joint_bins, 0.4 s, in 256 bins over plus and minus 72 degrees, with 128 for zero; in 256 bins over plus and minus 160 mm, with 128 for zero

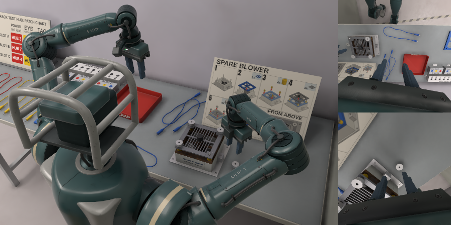R joints 113 30 -120 93 -70 72 73, 494 -146 100, 0 1 -100, -34 -94 -2, 42. L joints 147 41 -117 96 -48 100 -132, 397 209 354, 1 -1 -100, 0 100 -1, 42. Torso joints 366. Base. Camera -224 -486 968, 56 50 -66, 62 -78 -7

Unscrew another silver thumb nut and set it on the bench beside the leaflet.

134 118 125 119 139 129 197 97 128 128 128 128 128 128 128 98 128 128 128 128
